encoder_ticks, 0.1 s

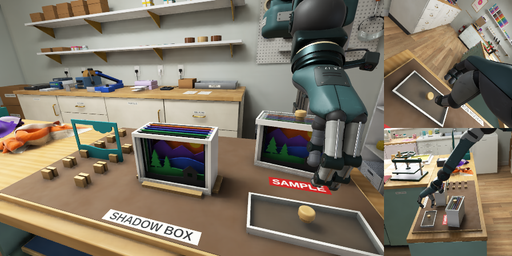R joints -87 78 63 -2 -3, 79 718 120, 4 7 -100, 0 100 7, 44, tips 15 17 125, 21 76 125, 4 76 125. Torso joints 938. Base. Camera 177 981 263, 29 -89 -34, -95 -30 -3
1053,2938,2764,2024,2009,44,15,17,125,21,76,125,4,76,125,938,0,0,2048

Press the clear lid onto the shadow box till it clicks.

1054,3005,2701,2019,2009,44,15,17,125,21,76,125,4,76,125,938,0,0,2048
